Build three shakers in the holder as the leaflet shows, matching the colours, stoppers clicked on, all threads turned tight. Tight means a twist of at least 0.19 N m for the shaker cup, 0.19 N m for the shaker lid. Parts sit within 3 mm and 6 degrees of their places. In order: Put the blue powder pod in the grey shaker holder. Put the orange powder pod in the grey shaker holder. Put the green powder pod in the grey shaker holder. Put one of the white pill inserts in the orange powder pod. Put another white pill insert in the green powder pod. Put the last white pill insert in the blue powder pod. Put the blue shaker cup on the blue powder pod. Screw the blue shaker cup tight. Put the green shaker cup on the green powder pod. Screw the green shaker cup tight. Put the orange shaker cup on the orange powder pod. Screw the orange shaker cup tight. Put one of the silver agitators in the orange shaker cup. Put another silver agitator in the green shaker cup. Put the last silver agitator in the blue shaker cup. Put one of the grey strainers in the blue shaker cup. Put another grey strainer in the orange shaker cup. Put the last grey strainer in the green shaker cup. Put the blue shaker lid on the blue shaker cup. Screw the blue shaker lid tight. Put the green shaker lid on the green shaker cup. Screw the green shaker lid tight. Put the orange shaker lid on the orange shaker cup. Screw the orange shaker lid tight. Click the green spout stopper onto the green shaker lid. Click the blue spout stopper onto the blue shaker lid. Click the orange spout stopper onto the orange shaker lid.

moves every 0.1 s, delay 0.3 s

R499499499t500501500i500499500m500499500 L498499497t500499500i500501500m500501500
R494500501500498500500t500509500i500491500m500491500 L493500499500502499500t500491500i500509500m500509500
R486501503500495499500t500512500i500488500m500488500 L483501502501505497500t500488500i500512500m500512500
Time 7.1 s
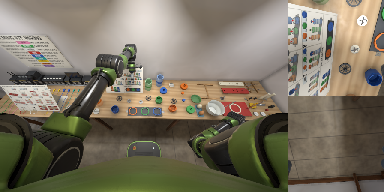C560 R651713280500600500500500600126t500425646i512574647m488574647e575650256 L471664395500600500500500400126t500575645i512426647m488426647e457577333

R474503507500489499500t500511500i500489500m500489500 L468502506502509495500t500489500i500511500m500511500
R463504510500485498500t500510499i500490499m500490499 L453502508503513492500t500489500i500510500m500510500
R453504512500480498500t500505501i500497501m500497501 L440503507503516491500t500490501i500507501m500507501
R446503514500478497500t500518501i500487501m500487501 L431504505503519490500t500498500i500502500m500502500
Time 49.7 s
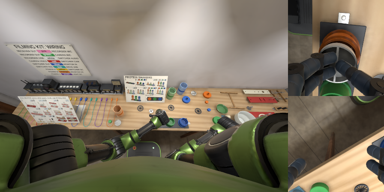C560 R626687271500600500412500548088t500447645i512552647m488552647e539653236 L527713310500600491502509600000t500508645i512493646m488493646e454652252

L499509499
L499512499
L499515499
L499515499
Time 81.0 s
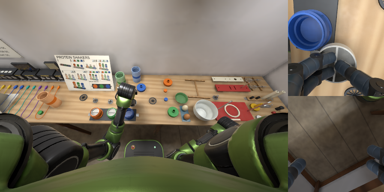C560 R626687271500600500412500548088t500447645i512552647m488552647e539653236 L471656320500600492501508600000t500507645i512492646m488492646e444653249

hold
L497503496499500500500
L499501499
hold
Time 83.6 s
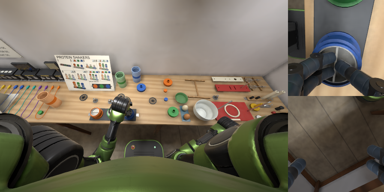C560 R626687271500600500412500548088t500447645i512552647m488552647e540653236 L466667313500600491502509600000t500507645i512491646m488491646e436653232

Lt500501500i500499500m500499500
Lt500502500i500498500m500498500
Lt500502500i500498500m500498500
hold
L500498499
L500490499m500501500
L500480501501499500500t500502500
L501473509501496500500m500500501
L502471520501493500500t500502500m500499500
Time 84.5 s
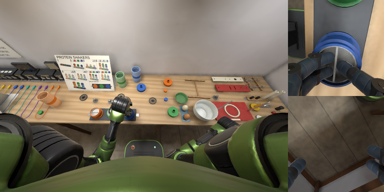C560 R626687271500600500412500548088t500447645i512552647m488552647e540653236 L466667313500600491502509600003t500510645i512489646m488489646e436653232

L504472536501488501500i500499500m500499500
L505474551501483501500t500505501i500496500m500496500
L506476561502479502500t500513500i500487500m500487500
L506478566502477502500t500521500i500480500m500480500
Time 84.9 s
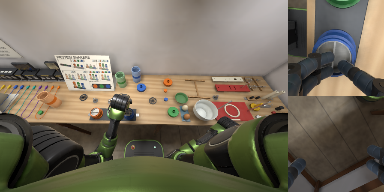C560 R626687272500600500412500548088t500447645i512552647m488552647e540653237 L467659316500600492497508600005t500511645i512489647m488489647e440654242

L506480568502477502500t500525500i500474500m500474500
L506480568502477501500t500527500i500472500m500472500
L506481568503477501500t500526500i500473500m500473500
L506481568503477501500
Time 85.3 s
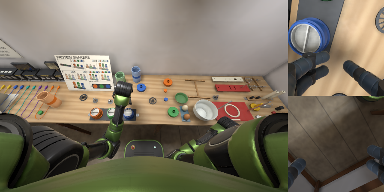C560 R626687271500600500412500548088t500447645i512552647m488552647e539653236 L469652335500600493476506597034t500527645i512475647m488475647e449651264

L507482569503476501500t500510500
L507482569503476501500
L507483569503476501500
L506483568503477501500m500499500
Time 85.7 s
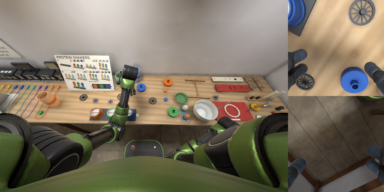C560 R626687271500600500412500548088t500447645i512552647m488552647e539653236 L471646359500600495450504586093t500556646i512446647m488446647e456643283

L506483568503477501500
L505483566503478501500
L505484558503480500500
L504487547503484500500
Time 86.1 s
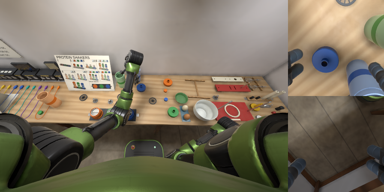C560 R626687271500600500412500548088t500447645i512552647m488552647e539653236 L473642378500600497432502573095t500557646i512445647m488445647e461631301

L502491529503489500500
hold
L499498505
L499499501
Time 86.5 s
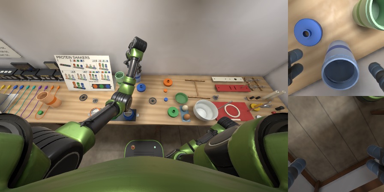C560 R626687271500600500412500548088t500447645i512552647m488552647e539653236 L475637396500600499418500557095t500557646i512445647m488444647e464617313

hold
hold
L504508506
L508517513499500499500
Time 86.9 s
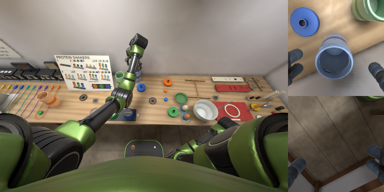C560 R626687271500600500412500548088t500447645i512552647m488552647e539653236 L475636399500600500416499554095t500557646i512445647m488444647e465616314

L508527513
L506533510
L503533504
L501529501t500497500i500504500m500503500
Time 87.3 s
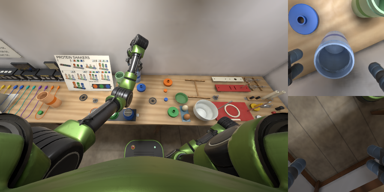C560 R626687271500600500412500548088t500447645i512552647m488552647e539653236 L477642402500600499416500554095t500557646i512445647m488444647e465614315

L500519499t500489500i500511500m500511500
L499511499t500489500i500511500m500511500
L499504499t500489500i500511500m500511500
Lt500489500i500510500m500511500
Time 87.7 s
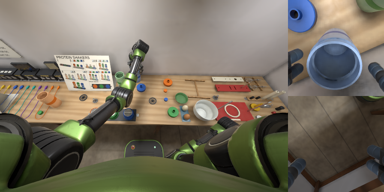C560 R626687271500600500412500548088t500447645i512552647m488552647e539653236 L478650403500600499416501554088t500554646i512448647m488448647e465616314

Lt500497500i500503500m500503500
Lt500491499i500507499m500506499
Lt500484498i500512499m500511499
Li500513499m500512499
Lt500482498i500516499m500514499
Lm500515499
L499499498
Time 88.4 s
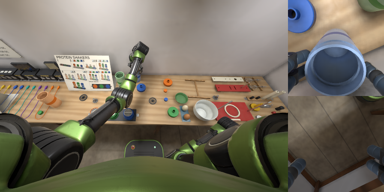C560 R626687271500600500412500548088t500447645i512552647m488552647e539653236 L478651403501600499416501554070t500544645i512457647m488457647e465616314

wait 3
L499492499
L499486499
L499480499
L499480498
L499484498
L499490499
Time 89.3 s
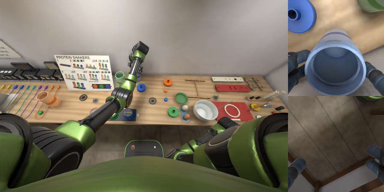C560 R626687271500600500412500548088t500447645i512552647m488552647e539653236 L478649403501600500416501554070t500544645i512457647m488457647e465616314

hold
hold
hold
hold
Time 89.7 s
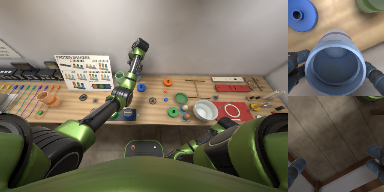C560 R626687271500600500412500548088t500447645i512552647m488552647e539653236 L478645403500600500416501554070t500544645i512457647m488457647e465615315

R499496499 L499496499
R499492499e501493500 L499492499e500493500
R499485499e501487500 L499485499e500486500
R500479499e501479500 L499479498e500479500
R500473499e501475500 L499473498e500474500
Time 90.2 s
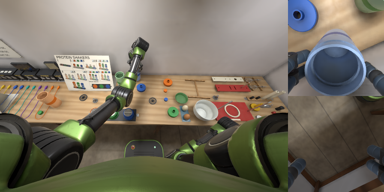C560 R626686271500600500412500548088t500447645i512552647m488552647e539653236 L478644403500600500416501554070t500544645i512457647m488457647e465614315

R500467499e502472501 L499467498e501470501
R499465499e502471501 L499465499e501468502
R499466499e502471501 L499466499e501468502
R499469499e501471500 L499468499e500470501
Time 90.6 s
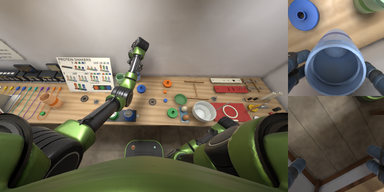C560 R626686271500600500412500548088t500447645i512552647m488552647e539653236 L477644402500600500416501554070t500544645i512457647m488457647e465614315

R499470499e501471500 L499470499e500470501
R499470499e501471500 L499469499e500470501
R499470499e501471500 L499470499e500470500
R499470499e501471500 L499470499e500470500
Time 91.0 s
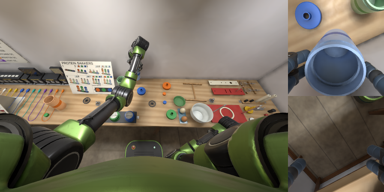C560 R626685271500600500412500548088t500447645i512552647m488552647e540653236 L477643402500600500416501554070t500544645i512457647m488457647e465614315

R499471499e501471500 L499471499e500471500
R499472499e501471500 L499472499e500471500
R499471499e501471500 L499471498e500471500
R499470499e501471500 L499470498e500470500
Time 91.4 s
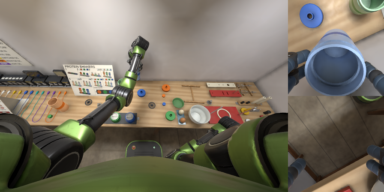C560 R626685271500600500412500548088t500447645i512552647m488552647e540653236 L477643403500600500416501554070t500544645i512457647m488457647e466614315

R500469499e501471500 L499469498e500470501
R500471499e501471500 L499471499e500470500
R500471499e501471500 L499470499e500470501
R499472499e500471500 L499471499e500470501
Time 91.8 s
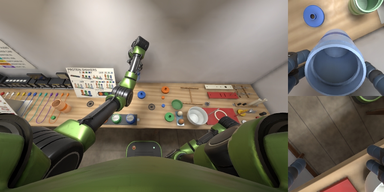C560 R626685271500600500412500548088t500447645i512552647m488552647e540653236 L477643402500600500416501554070t500544645i512457647m488457647e465614315

R499471499e500471500 L499470499e500470501
R499470499e500471500 L499470499e500470501
R499471499e501471500 L499470499e500470500
R499471499e500471500 L499471498e500471500
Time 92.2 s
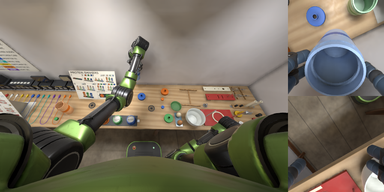C560 R626685271500600500412500548088t500447645i512552647m488552647e540653236 L477643402500600500416501554070t500544645i512457647m488457647e465614315

R499474499e500471500 L499473498e500471500
R499478499e499472499 L499478498e500474499
R499484498e499479499 L499484499e500480499
hold
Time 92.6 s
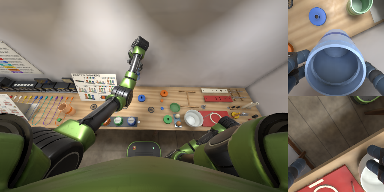C560 R626685271500600500412500548088t500447645i512552647m488552647e540653236 L477643402500600500416501554070t500544645i512457647m488457647e465614315

L499495499
hold
hold
hold
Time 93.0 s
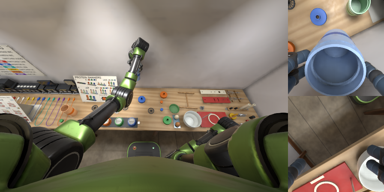C560 R626687271500600500412500548088t500447645i512552647m488552647e539653236 L478645403500600500416501554070t500544645i512457647m488457647e465615315

L499499496
L497503487
L496510474
L493517458500499500500
L492524445500498500500
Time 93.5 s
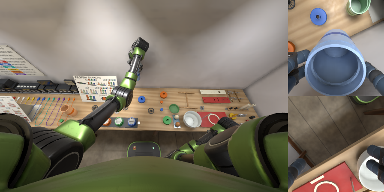C560 R626687271500600500412500548088t500447645i512552647m488552647e539653236 L478645402500600500416501554070t500544645i512457647m488457647e465615314

L491527437
L490529433500497500500
L490529432
L490530432499497500500
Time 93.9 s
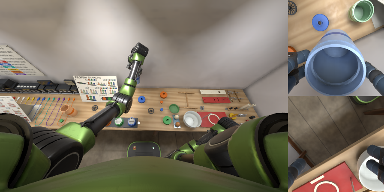C560 R626687271500600500412500548088t500447645i512552647m488552647e539653236 L476652388501600500415500553070t500544645i512457647m488457647e463628303

L490530432499497500500
L490530433
L490530432499497500500
L490530432
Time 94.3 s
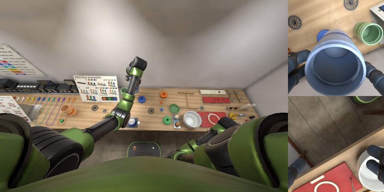C560 R626687271500600500412500548088t500447645i512552647m488552647e539653236 L473660370501600500414500551070t500544645i512457647m488457647e458642286

R499499499 L490530433499497500500
L490531433
L490531433500497500500
L490532434
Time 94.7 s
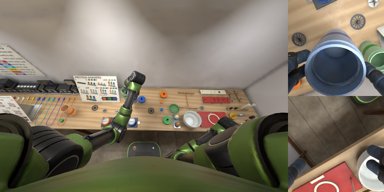C560 R626687271500600500412500548088t500447645i512552647m488552647e539653236 L470671347501600500413501548070t500544645i512457647m488457647e452650267

L491533435500497500500
L491534438
L492532449499498500500
L494528462
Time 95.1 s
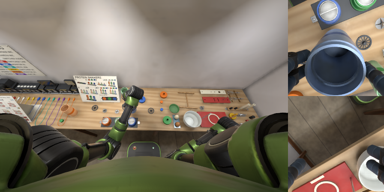C560 R626687271500600500412500548088t500447645i512552647m488552647e539653236 L468681327501600501411500546070t500544645i512457647m488457647e443654247

L496519478
L498511489
hold
hold
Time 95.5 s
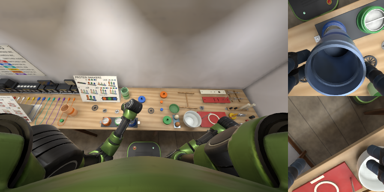C560 R626686272500600500412500548088t500447645i512552647m488552647e540653237 L466689314500600500410500545070t500544645i512457647m488457647e436653235

hold
hold
L501500498
L502502498
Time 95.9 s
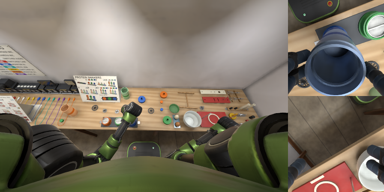C560 R626687271500600500412500548088t500447645i512552647m488552647e539653236 L466691312500600500410501544070t500544645i512457647m488457647e435653234

L502507499
L501511499
L500510499
L500506498500503500500
L500502498500520500500
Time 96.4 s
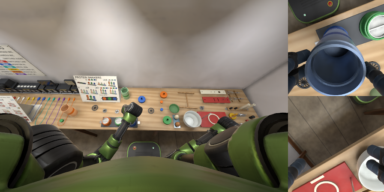C560 R626686271500600500412500548088t500447645i512552647m488552647e539653236 L466693312500600500410501544070t500544645i512457647m488457647e435653234

L500501497500540500500
L499501498501556500500
L499501498501565500500
L499501498501568500500
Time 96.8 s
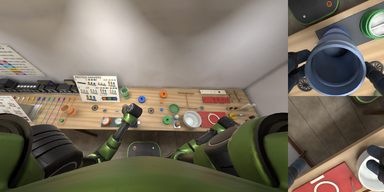C560 R626687271500600500412500548088t500447645i512552647m488552647e539653236 L467694312500600499418501558070t500544645i512457647m488457647e433653232

L499501498501567500500
L499501499501560499500
L499501500501550499500
L499501500501534499500
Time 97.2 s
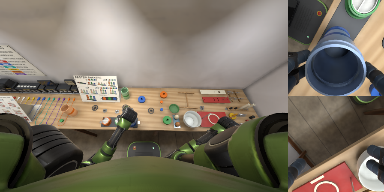C560 R626687271500600500412500548088t500447645i512552647m488552647e540653237 L467695312499600499475501597070t500544645i512457647m488457647e429650222

L499501500501519499500
hold
hold
hold
